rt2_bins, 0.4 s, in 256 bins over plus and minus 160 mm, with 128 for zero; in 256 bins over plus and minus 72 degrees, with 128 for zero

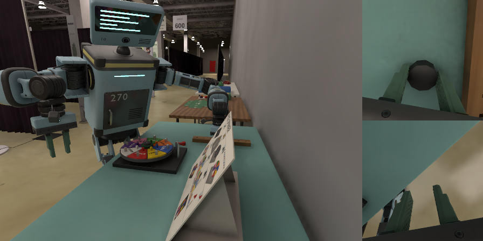R 419 -393 169, 0 0 -100, 13 -99 0, 32. L 491 318 17, 0 0 -100, -32 95 0, 41. Base. Camera 1121 -467 433, -74 62 -27, 64 77 0

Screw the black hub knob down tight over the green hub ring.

0 128 128 128 128 128 128 180 128 128 150 128 128 128 252 128 128 128
